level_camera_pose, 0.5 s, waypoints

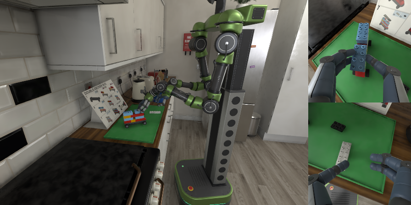R 26 485 1236, -67 74 -3, -24 -18 95, 43, tips 0 -31 130, 12 30 131, -12 29 131. L -108 430 990, -59 68 -43, -42 19 89, 23, tips 0 20 144, 12 -19 145, -12 -21 146. Base. Camera 1460, 0 35 94, 100 0 0
R506621559433574497476482595043t500500500i500500500m500500500 L473607498441568457458519589023t500500500i500500500m500500500 B500500500

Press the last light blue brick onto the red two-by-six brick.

R507621559433574497476482595044m500501500 L473614498442567454459525588008t500473488i500520492m500523491
